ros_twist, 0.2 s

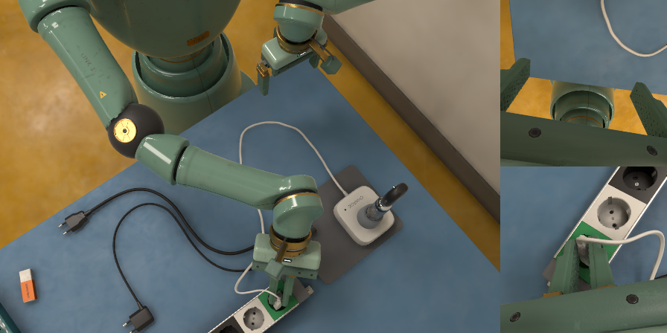R 754 -160 67, 52 -43 -74, -65 -76 -1, 12. L 403 85 125, 0 0 -100, 0 -100 0, 110. Camera 764 -235 918, -28 18 -94, 52 85 1

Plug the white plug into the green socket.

right_twist: {linear: {x: -0.004, y: 0.002, z: -0.022}, angular: {x: 0.00, y: 0.00, z: 0.00}}
right_gripper: {position: 0.000}
left_twist: {linear: {x: -0.002, y: 0.001, z: 0.000}, angular: {x: 0.00, y: 0.00, z: 0.00}}
left_gripper: {position: 0.110}
